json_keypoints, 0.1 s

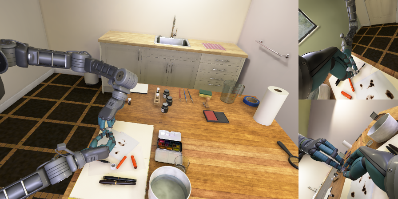R 542 25 1035, 17 98 0, 98 -17 -1, 12, tips 17 31 124, 24 59 126, 6 58 125, -10 43 56. L 544 34 1071, 1 -1 -100, 50 87 0, 12, tips 16 -33 124, 24 -60 126, 7 -61 125, -10 -43 55. Base. Camera 685 -546 1594, 3 85 -53, 100 2 8
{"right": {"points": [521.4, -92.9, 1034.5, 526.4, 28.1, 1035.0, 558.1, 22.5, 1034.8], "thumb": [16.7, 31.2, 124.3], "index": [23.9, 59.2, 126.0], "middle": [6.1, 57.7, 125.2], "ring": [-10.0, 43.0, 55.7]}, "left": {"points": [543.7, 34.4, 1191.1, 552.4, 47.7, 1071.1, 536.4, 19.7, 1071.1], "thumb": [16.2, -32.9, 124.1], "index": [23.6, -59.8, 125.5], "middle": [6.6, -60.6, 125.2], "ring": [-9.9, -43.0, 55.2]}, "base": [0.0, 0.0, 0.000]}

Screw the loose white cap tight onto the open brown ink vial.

{"right": {"points": [520.9, -92.8, 1034.3, 523.8, 28.6, 1034.7, 559.7, 22.3, 1034.5], "thumb": [16.7, 28.2, 124.3], "index": [23.9, 62.3, 126.0], "middle": [6.6, 60.8, 125.3], "ring": [-9.9, 43.0, 55.7]}, "left": {"points": [543.9, 33.8, 1191.6, 549.3, 42.3, 1071.6, 539.4, 24.9, 1071.6], "thumb": [16.6, -46.9, 119.2], "index": [21.4, -50.2, 122.6], "middle": [6.1, -55.2, 122.8], "ring": [-9.9, -42.6, 55.6]}, "base": [0.0, 0.2, 0.000]}
